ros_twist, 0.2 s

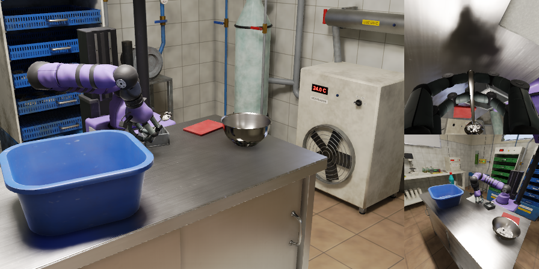R 395 -105 54, -15 34 -93, -92 -38 0, 6, tips 18 -12 130, 18 11 130, -18 10 131, -18 -10 131. Camera 1690 -854 619, -75 57 -35, 61 79 -1

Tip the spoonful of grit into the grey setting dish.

twist: {linear: {x: -0.079, y: -0.094, z: -0.056}, angular: {x: 0.03, y: 0.03, z: -0.09}}
gripper: {position: 0.000}
thumb: {thumb_x: 0.000, thumb_y: 0.000, thumb_z: 0.000}
index: {index_x: 0.000, index_y: 0.000, index_z: 0.000}
middle: {middle_x: 0.000, middle_y: 0.000, middle_z: 0.000}
ring: {ring_x: 0.000, ring_y: 0.000, ring_z: 0.000}
